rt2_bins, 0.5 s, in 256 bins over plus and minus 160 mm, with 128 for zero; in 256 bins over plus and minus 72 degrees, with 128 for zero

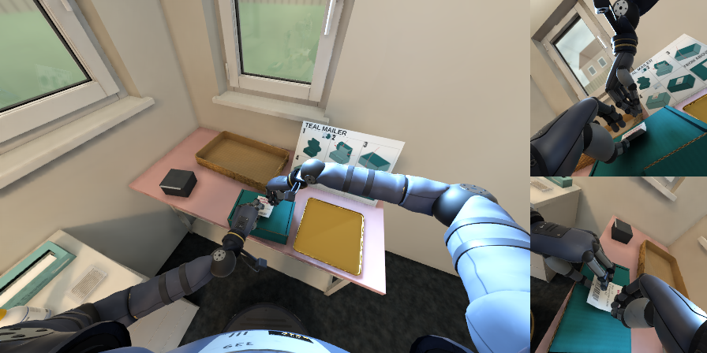R 502 -21 900, -11 3 -99, 53 85 -4, 0, tips 15 44 124, 21 55 125, 4 50 125, -13 51 121, -28 53 109. L 468 38 889, 66 -26 -71, -68 20 -71, 19, tips 15 -29 124, 24 -63 125, 6 -63 125, -10 -40 66, -21 -39 60. Base. Head 2 48. Camera 129 3 1462, 67 2 -74, 3 -100 0

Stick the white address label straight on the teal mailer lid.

0 139 152 102 128 128 130 255 128 128 128 128 128 128 128 128 128 128 128 128 128 128 128 126 128 123 128 128 128 203 128 128 129 128 128 128 128 128 128 128 128 128 128 128 128 128 128 128 128 128
